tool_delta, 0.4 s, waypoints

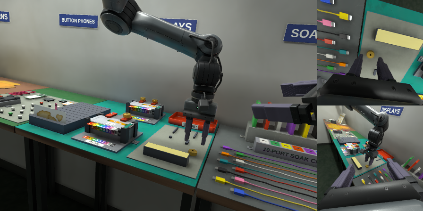R 241 66 390, -45 26 85, 76 -38 52, 94. L 145 251 596, 0 100 0, -94 0 35, 42. Base. Camera 316, 3 25 97, 99 -10 0

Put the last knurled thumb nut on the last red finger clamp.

R500500500 L500502545500500500500
